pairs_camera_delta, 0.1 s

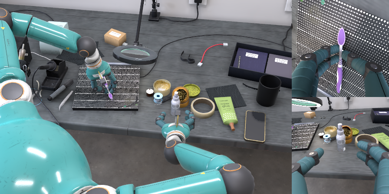R 102 64 1553, 5 -44 90, 100 4 -4, 65, tips 0 -42 146, 12 40 147, -12 41 147. L -146 -28 1743, 27 63 73, -91 41 -1, 1, tips 0 10 145, 12 -8 147, -12 -8 147. Camera 1224, 0 -72 -69

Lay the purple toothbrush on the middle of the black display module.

R: position x=+0 y=+0 z=+0 grip=+1 index index_x=+0 index_y=+0 index_z=+0 middle middle_x=+0 middle_y=+0 middle_z=+0 | L: position x=+0 y=+0 z=-1 rotation rx=+0.3 ry=-0.1 rz=+0.1 grip=-1 thumb thumb_x=+0 thumb_y=-4 thumb_z=-1 index index_x=+0 index_y=+3 index_z=-1 middle middle_x=+0 middle_y=+3 middle_z=-1
